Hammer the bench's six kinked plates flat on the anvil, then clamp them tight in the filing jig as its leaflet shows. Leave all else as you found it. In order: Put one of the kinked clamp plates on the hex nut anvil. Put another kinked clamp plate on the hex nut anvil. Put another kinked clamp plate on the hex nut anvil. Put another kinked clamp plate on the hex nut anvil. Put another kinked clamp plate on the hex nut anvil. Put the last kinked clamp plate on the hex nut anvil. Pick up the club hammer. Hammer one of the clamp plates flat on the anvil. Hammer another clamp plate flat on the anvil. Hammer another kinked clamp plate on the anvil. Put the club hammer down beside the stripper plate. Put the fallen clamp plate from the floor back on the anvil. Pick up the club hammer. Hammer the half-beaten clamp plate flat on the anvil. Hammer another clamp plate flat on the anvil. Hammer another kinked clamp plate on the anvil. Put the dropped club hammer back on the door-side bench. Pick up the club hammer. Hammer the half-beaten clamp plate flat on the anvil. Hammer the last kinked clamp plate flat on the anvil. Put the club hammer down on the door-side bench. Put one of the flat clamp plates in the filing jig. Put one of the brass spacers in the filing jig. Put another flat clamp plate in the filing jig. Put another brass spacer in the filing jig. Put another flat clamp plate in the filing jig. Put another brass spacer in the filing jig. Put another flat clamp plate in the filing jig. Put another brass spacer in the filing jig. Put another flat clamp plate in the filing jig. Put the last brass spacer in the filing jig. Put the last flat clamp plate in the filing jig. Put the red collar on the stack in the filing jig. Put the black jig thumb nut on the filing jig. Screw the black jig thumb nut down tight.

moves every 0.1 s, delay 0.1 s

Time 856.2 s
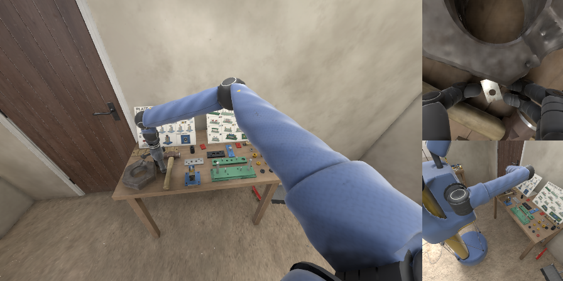C538 R420673402499600501443499582041t500468658i515531660m485531660e520546382 E486538

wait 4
Rt500505500i500495500m500495500
hold
Ri500495500m500495500
Rt500503500i500495500m500495500
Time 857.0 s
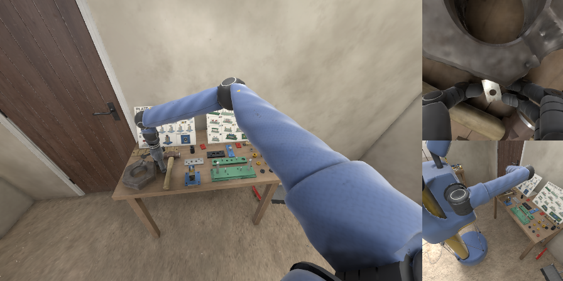C538 R420673402499600501443499582032t500472658i515527660m485527660e520546382 E486538

Ri500495500m500495500
R500500499t500502500i500495500m500495500
Rt500503500i500495500m500495500
Rt500503500i500495500m500495500
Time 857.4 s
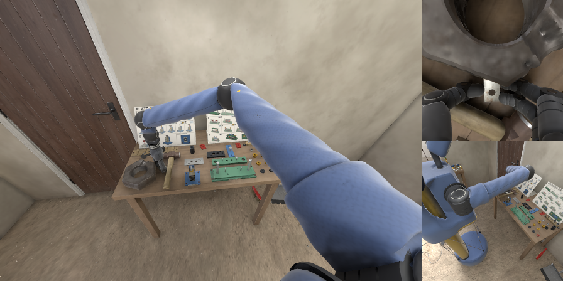C538 R421673402499600501443499582024t500474658i515521660m485521660e520547382 E486538

R499499499t500504500i500495500m500501500
Rt500500499i500499499m500499499
Rt500502498i500498498m500498498
hold
Rt500504499i500497499m500497500
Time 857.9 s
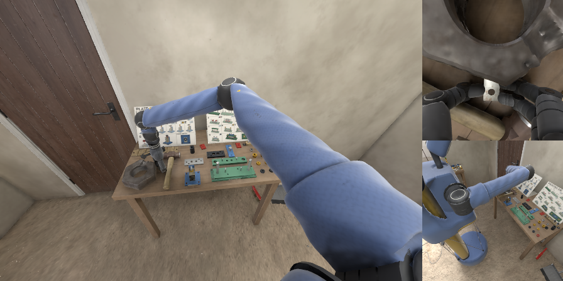C538 R420673402499600501443499582023t500475658i515520660m485521660e520547382 E486538

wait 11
R500498499
R500497499
R499494499
R499491499
